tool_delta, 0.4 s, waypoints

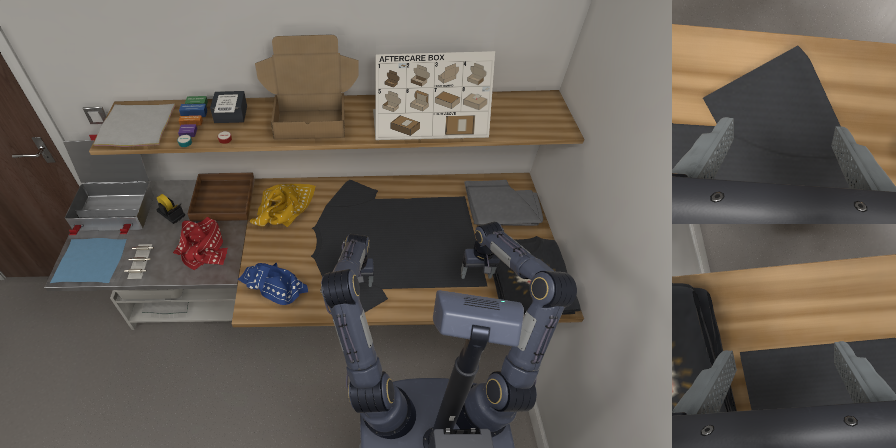R 453 1448 1017, 0 100 0, -100 0 1, 84. L 32 1506 1029, 0 100 0, -100 0 1, 84. Base. Camera 2449, -2 75 66, 100 3 0

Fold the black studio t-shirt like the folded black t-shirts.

R446467545500499501482 L513496532500500501482 B500500500
